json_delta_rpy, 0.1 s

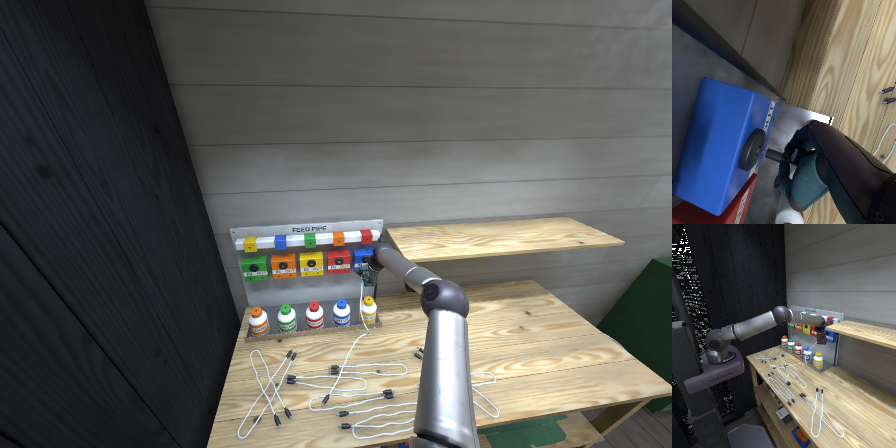R 807 -64 232, 46 68 -57, 0 -64 -77, 0, tips 18 39 104, 19 54 106, 7 44 69, -10 41 61, -21 40 55. Base. Camera 34 141 928, 87 -11 -47, -13 -99 0

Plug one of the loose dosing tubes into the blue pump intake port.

{"arm": {"thumb": {"thumb_x": 0.5, "thumb_y": 1.1, "thumb_z": -1.3}, "index": {"index_x": 0.5, "index_y": -0.9, "index_z": -1.3}, "middle": {"middle_x": 0.0, "middle_y": 0.1, "middle_z": -0.9}}}
